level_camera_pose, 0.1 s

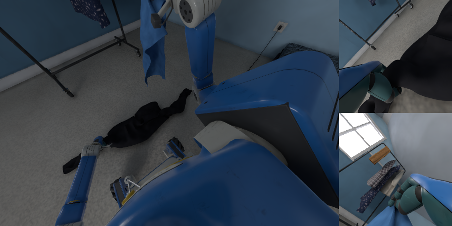R -84 99 491, -51 54 67, -33 -84 43, 0, tips 7 49 118, 19 35 119, 4 61 124. L -446 794 222, 0 100 0, 59 0 -81, 5, tips 16 -41 121, 20 -58 125, 4 -63 122. Base. Head -37 59. Camera 840, 0 85 52, 100 0 0
R479525373449554567467416543000t500500500i500500500m500500500 L389698306500600500559500419005t500500500i500500500m500500500 B500500500 E500500

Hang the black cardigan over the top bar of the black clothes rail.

Rt511517491i498490494m501491496 L388688306500600500559501419000t504473487i500525489m500505499
